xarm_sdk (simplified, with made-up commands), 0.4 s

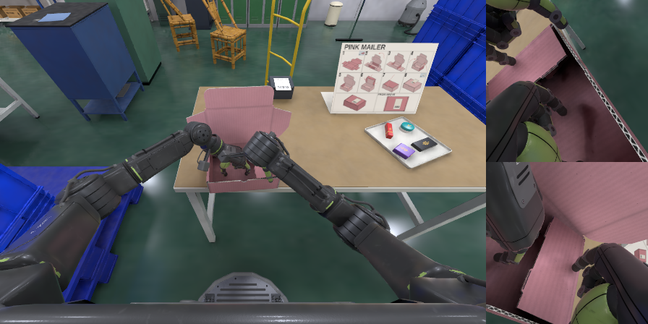R 468 -90 886, -5 -29 -96, 100 -8 -3, 58, tips 15 -1 124, 11 101 123, 6 44 74, -10 40 66, -22 39 60. L 490 27 817, 1 0 -100, -6 100 0, 41, tips 12 -10 124, 14 -88 125, 6 -44 72, -10 -41 64, -21 -39 58. Base. Head 0 52. Camera 88 1 1395, 62 0 -79, 0 -100 0
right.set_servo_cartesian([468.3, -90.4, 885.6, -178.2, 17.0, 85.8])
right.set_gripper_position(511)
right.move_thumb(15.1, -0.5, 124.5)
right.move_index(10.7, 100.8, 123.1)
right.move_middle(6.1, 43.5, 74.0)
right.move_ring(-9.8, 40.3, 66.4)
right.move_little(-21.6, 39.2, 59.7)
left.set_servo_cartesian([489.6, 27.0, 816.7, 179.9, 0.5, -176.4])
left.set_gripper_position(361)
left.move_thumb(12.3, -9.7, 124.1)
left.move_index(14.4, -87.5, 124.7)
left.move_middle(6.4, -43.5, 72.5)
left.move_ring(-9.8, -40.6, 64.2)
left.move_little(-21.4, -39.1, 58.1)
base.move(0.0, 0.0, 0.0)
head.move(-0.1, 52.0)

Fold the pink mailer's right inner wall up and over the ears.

right.set_servo_cartesian([473.2, -90.6, 881.9, -177.9, 16.9, 85.8])
right.set_gripper_position(395)
right.move_thumb(15.2, -0.6, 124.5)
right.move_index(23.8, 74.1, 127.0)
right.move_middle(6.1, 43.5, 73.4)
right.move_ring(-9.9, 40.3, 66.5)
right.move_little(-21.4, 39.2, 59.8)
left.set_servo_cartesian([494.7, 26.3, 812.9, 179.9, 0.5, -176.3])
left.set_gripper_position(391)
left.move_thumb(14.9, -6.2, 124.4)
left.move_index(15.3, -87.2, 125.2)
left.move_middle(6.4, -43.6, 71.9)
left.move_ring(-9.8, -40.6, 64.8)
left.move_little(-21.1, -39.1, 58.0)
base.move(0.2, 0.1, 0.0)
head.move(0.1, 52.0)
